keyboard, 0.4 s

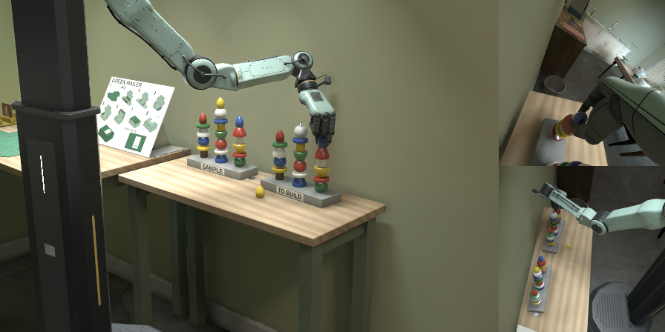R 233 529 2070, 0 100 0, 38 0 -92, 12, tips 18 34 148, 21 76 149, 9 54 76, -13 52 68. Camera 738, 0 28 96, 100 0 0

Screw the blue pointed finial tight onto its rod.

> f1 q2 z2 thumb -5 -21 5 index -3 17 5
